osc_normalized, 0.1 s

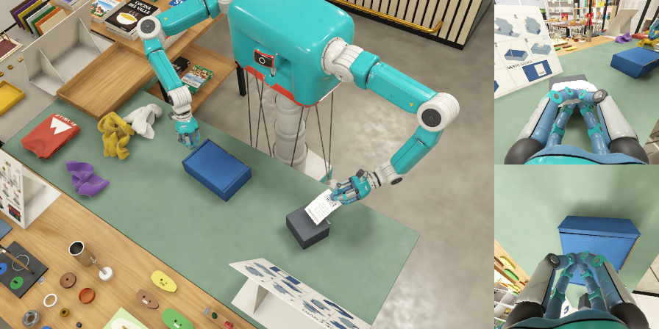R 463 -95 137, 19 24 -95, -76 65 2, 1, tips 0 -7 123, 7 0 123, 0 7 123, -7 0 124. L 275 459 146, 87 -45 -22, -19 -71 68, 0, tips 0 6 123, 6 0 123, 0 -6 122, -6 0 123. Base. Camera 951 882 1501, -35 -45 -82, -71 70 -8

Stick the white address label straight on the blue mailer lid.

[0.037, 0.054, -0.018, 0.055, -0.014, 0.014, 1.00, 0.000, 0.000, 0.000, 0.000, 0.000, 0.000, 0.000, 0.000, 0.000, 0.000, 0.000, 0.000, 0.030, -0.129, -0.007, 0.000, -0.001, 0.027, 1.00, 0.000, 0.000, 0.000, 0.000, 0.000, 0.000, 0.000, 0.000, 0.000, 0.000, 0.000, 0.000, 0.000, 0.000, 0.000]
